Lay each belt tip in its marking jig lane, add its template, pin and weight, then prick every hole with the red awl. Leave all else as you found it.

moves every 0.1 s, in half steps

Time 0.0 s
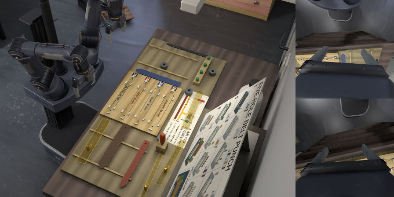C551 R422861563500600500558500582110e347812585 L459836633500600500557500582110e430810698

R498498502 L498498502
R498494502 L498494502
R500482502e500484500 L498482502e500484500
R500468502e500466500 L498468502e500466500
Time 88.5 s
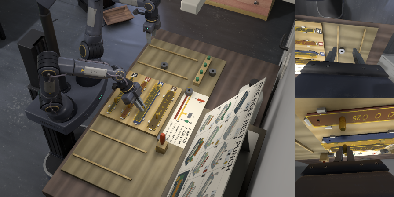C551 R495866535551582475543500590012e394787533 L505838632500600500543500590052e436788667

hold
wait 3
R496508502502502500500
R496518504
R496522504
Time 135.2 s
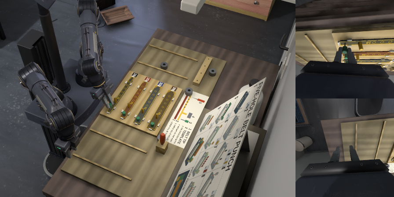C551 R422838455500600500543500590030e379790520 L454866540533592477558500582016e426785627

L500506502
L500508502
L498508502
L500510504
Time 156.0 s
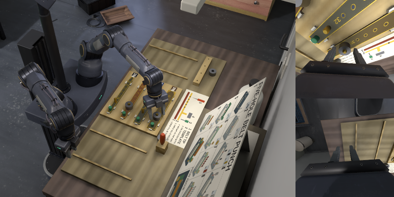C551 R422838455500600500543500590030e379790520 L512869526509598480591500542056e459806601

L501460490494504497500
L506470462484510494500
L511484433477518492500
L515494413471522489500
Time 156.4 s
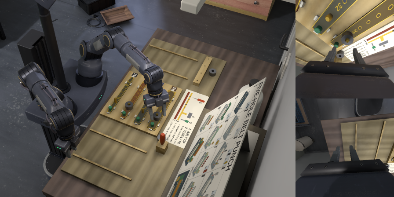C551 R421838455500600500543500590030e379790520 L513863518511595470594500535053e460808599

L516500407469522491500
L512506419471520493500
L508514439475516493500
L504518464481512494500
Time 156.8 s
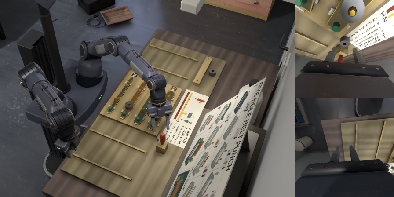C551 R422838455500600500543500590030e379790520 L516864500510586450598500520053e465815595

L502518484488508497500
L500510496
L498502502498500500500
hold
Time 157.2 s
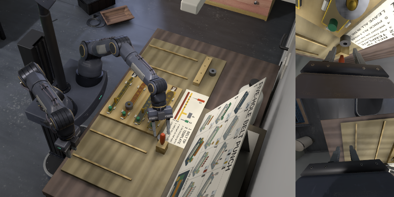C551 R422838455500600500543500590030e378790520 L517867497510583445599500517053e466816595

hold
hold
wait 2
L500514502498500500500
L502528500
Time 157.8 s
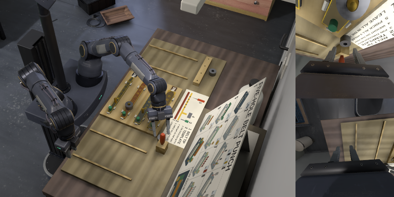C551 R421838455500600500543500590030e379790520 L516868498510583445599500517053e467816595

L502534500498500502500e503508492
L500532502e501508494
L498524504
L498518504
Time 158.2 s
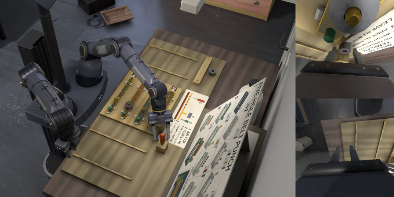C551 R422838455500600500543500590030e379790520 L517875497509582444599501517053e467817595

hold
L500500504
L500498504500500500480
hold
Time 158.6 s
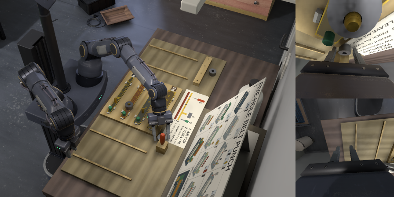C551 R422838455500600500543500590030e379790520 L517876497509582444599501517053e467817595

hold
hold
hold
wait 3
L498486504
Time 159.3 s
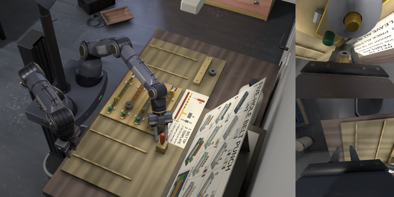C551 R422838455500600500543500590030e379790520 L517876497509582444599501517037e467817595

L497470506
L495452512
L488442521
L480442536
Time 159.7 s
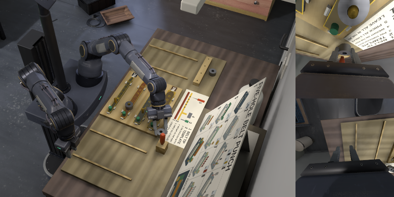C551 R422838455500600500543500590030e378790520 L515866500509582444599501517037e466814597

L473454547
L466466559
L459478570
L451488583
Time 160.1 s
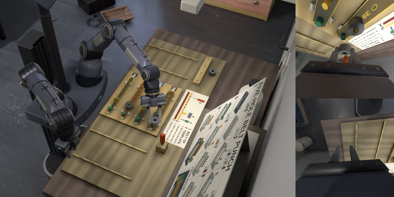C551 R422838455500600500543500590030e379790520 L509861511509582444599501517037e460802609

L444492597
L444496597
L451500585
L464500559
